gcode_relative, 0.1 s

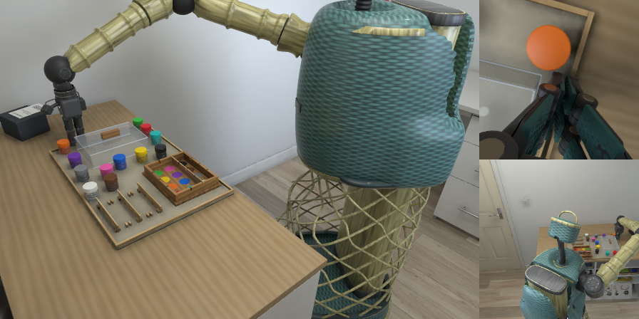R 923 -124 42, 1 0 -100, 51 -86 0, 2. Base. Camera 494 992 623, -10 -84 -53, -99 11 2

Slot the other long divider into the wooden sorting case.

G91 G1 X0.3 Y-2.2 Z0.1 A0.0 B0.0 C0.0 S0.0
